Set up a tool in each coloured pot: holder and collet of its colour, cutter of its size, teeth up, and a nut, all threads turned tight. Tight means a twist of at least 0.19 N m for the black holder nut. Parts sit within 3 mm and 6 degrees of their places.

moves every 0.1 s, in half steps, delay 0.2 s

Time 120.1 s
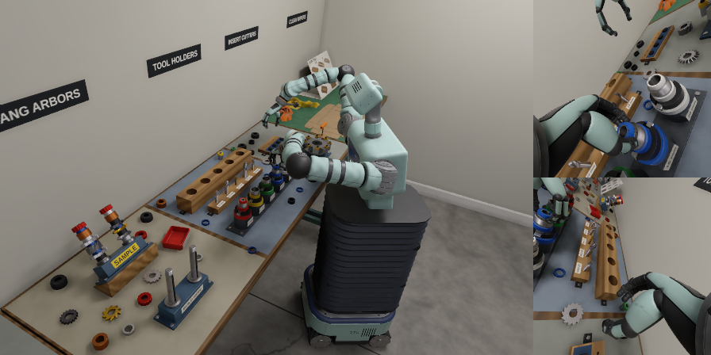C533 R516700679500600500410500457044t512511605i520567606m506567605e605636704 L523718609500600500569500427024t513479604i520444605m505442605e537661518

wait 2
R479506496500506500500 L502494499t501492498i499503499m500505498
R453516492500510500500 L502488499t499500500i500501500m500501500
R434528489500514500500 L501476497t500501500i500499500m500499500
R420532493500520500500e419680552 L500464493t500501500i500498500m500498500
R414532497499526503500e410676525 L501456471500498500500t500501500i500497500m500497500
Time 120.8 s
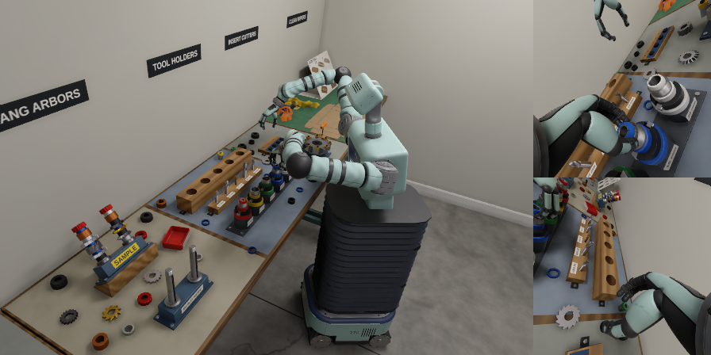C533 R509703678501600500408501461044t512511605i520567606m506567605e596648710 L523716609500600500569500427026t513481605i520443605m505441606e538660518

R410532487502524503500 L501456445500496500500t500504500i500495500m500495500
R411532482502522503500 L501468417500494500500t500506500i500493500m500494500
R412530479501520502500 L498480398500494500500
R412532484503520501500 L498488393499494498500
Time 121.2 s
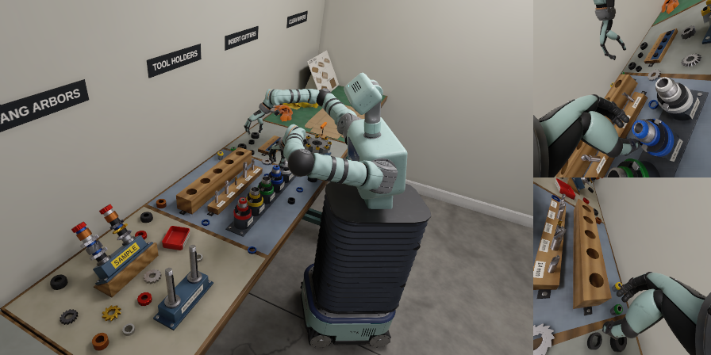C533 R492710678501600499403501476044t512511605i520567606m506567605e582673712 L523709603500600500570501428030t513482605i520440605m505438606e539655511

R412532486504522502500 L497490396499494498500
R411534489502522503500 L497490396499494498500
R413536488501520502500 L499492395499494498500
R420540488501520502500 L499492395498494501500
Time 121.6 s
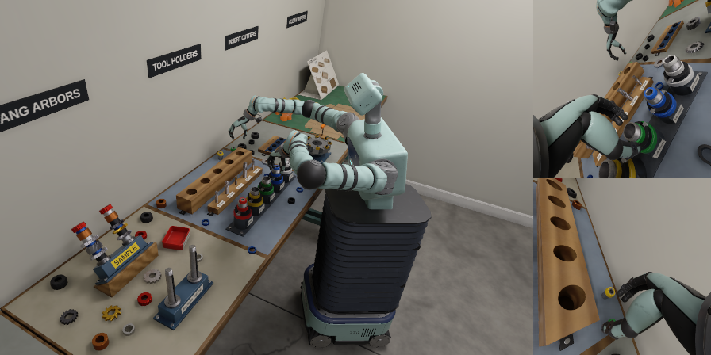C533 R469719674501600500400501493044t512511605i520568606m506567605e559687699 L521706578500600501573501432040t513487605i520435605m505434606e549654485

R432544488502520503500 L498492393498492501500
R454540491502516503500 L498490393499494498500
R478534495502510503500 L498490393499494498500
R493518497501506502500 L497490396499494498500
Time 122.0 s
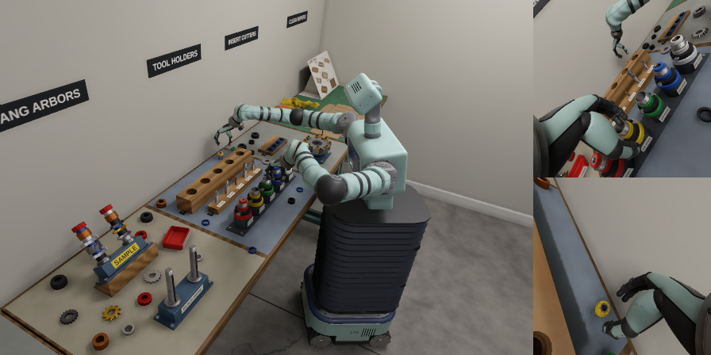C533 R453729672501600499400501508044t512511605i520568606m506567605e548692685 L520704555499600501577501436040t513487605i520434605m505434606e565654467

L498490398499494498500
R502496499501500502500 L498490398498494501500
L497492396498492501500
L495492397499492498500
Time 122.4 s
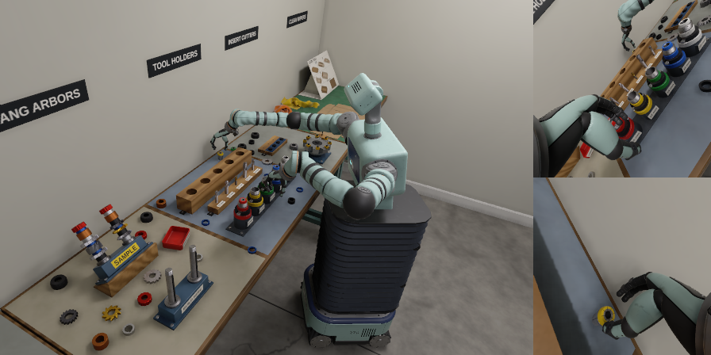C533 R451733672500600500401500512044t512511605i520568606m506567605e547693684 L520703532500600501579500439040t513487605i520434605m505434606e583654456

L496490399499494498500
R503498501 L497490401498494501500
L498492405498494501500
L498492424
